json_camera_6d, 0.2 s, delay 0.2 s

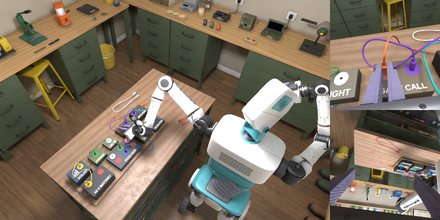R 584 -76 1293, -73 13 67, -41 70 -58, 128. L -293 118 1515, -70 -3 72, 57 -63 53, 9. Base. Camera 1325, 1 -63 -77
{"right": {"position": [0.584, -0.076, 1.293], "rotation": [0.548, 0.700, 0.458, -0.412, 0.703, -0.580], "gripper": 0.128}, "left": {"position": [-0.293, 0.118, 1.515], "rotation": [-0.435, -0.777, -0.456, 0.570, -0.629, 0.528], "gripper": 0.009}, "base": [0.000, 0.000, 0.000]}

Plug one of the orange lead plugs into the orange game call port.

{"right": {"position": [0.586, -0.074, 1.294], "rotation": [0.546, 0.700, 0.459, -0.412, 0.702, -0.580], "gripper": 0.128}, "left": {"position": [-0.292, 0.134, 1.533], "rotation": [-0.456, -0.774, -0.440, 0.566, -0.633, 0.527], "gripper": 0.000}, "base": [0.000, 0.000, 0.000]}
